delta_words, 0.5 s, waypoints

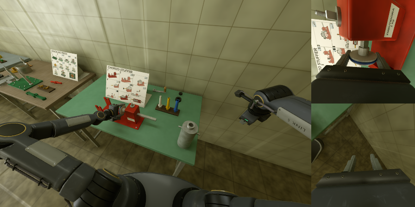R 452 439 321, 34 90 28, 74 -44 52, 44. L -254 634 547, 39 53 76, -19 85 -50, 75. Base. Head 8 46. Camera 733, 0 72 69, 100 0 0

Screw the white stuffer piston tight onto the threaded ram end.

R right 0 L up 1 tipaway 3 tipright 1 open 35 B500500501
